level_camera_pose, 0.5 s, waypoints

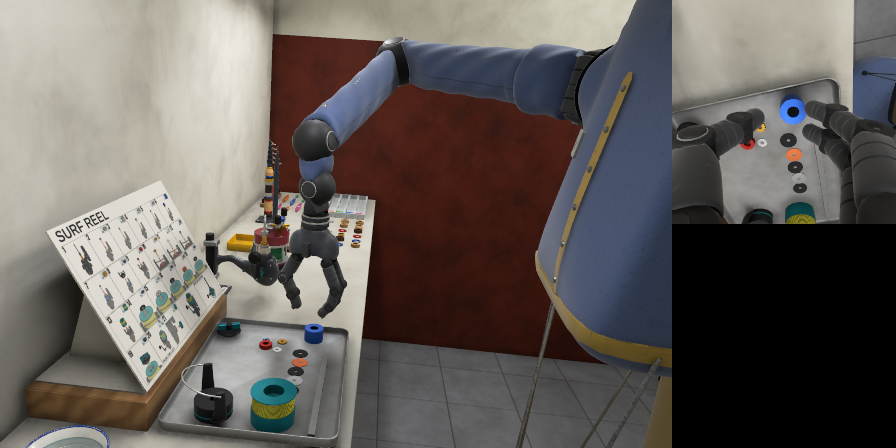R -23 491 1084, 0 100 0, 94 0 -34, 46, tips 0 -35 177, 15 33 178, -15 34 178. Base. Camera 578, 2 27 96, 100 -7 0
R494623521500600500594500466046t500500500i500500500m500500500 B500500500

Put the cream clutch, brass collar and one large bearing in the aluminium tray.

R475592551504600499598496483039t500503500i500498500m500497500
